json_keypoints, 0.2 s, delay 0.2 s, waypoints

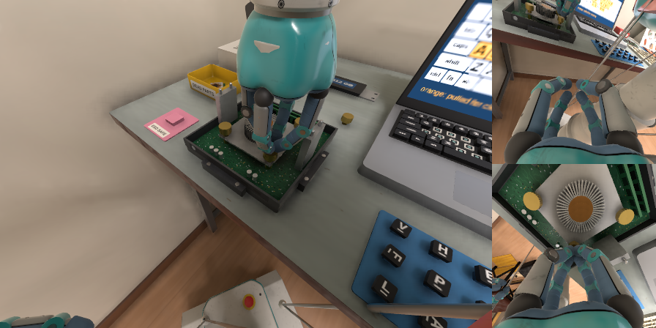R 290 -119 914, 0 0 -100, -79 -61 0, 1, tips 0 -7 124, 7 0 125, 0 7 124, -7 0 124. L 169 99 873, 19 -95 -26, -33 -31 89, 13, tips 0 14 123, 13 0 124, 0 -13 124, -13 0 123. Base. Head -21 50. Camera 148 -28 1066, 60 -23 -77, -36 -93 0
{"right": {"points": [290.8, -118.7, 1034.0, 298.6, -112.5, 914.0, 282.2, -125.3, 914.1], "thumb": [0.0, -6.9, 124.1], "index": [6.7, 0.0, 124.6], "middle": [0.0, 7.3, 123.9], "ring": [-6.9, 0.0, 124.1]}, "left": {"points": [147.1, 212.9, 904.2, 164.0, 94.1, 887.4, 175.0, 104.6, 857.6], "thumb": [0.0, 13.5, 123.2], "index": [13.5, 0.0, 123.5], "middle": [0.0, -13.3, 123.7], "ring": [-13.4, 0.0, 123.2]}, "base": [0.0, 0.0, 0.000], "head": [-0.372, 0.873]}

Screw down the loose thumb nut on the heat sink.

{"right": {"points": [289.9, -119.5, 1028.3, 290.9, -109.1, 908.3, 289.6, -129.1, 908.3], "thumb": [0.0, -1.3, 121.1], "index": [-0.8, 0.0, 120.5], "middle": [0.0, 0.8, 120.0], "ring": [0.7, 0.0, 120.6]}, "left": {"points": [146.2, 212.6, 903.4, 163.5, 93.9, 886.7, 174.6, 104.3, 857.2], "thumb": [0.0, 13.6, 123.2], "index": [13.6, 0.0, 123.5], "middle": [0.0, -13.4, 123.7], "ring": [-13.5, 0.0, 123.2]}}
